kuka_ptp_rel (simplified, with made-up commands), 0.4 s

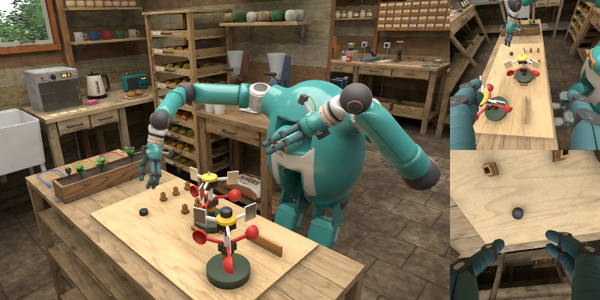R joints 84 73 -76 92 80 -68 -40, 580 -337 157, 35 -5 -94, 15 99 0, 63, tips 0 -41 145, 12 39 147, -12 40 147. L joints 59 59 -4 105 -66 93 -125, 428 170 383, 7 -78 -62, -99 0 -11, 126, tips 0 75 145, 12 -74 147, -12 -74 147. Torso joints 478. Base. Camera 1182 685 715, -66 -66 -36, -70 72 -3

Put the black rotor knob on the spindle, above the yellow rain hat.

R: PTP_REL {A1 -6.82, A2 -3.81, A3 -1.21, A4 -6.51, A5 -4.67, A6 7.56, A7 0.93}
R: GRIP(63.9)
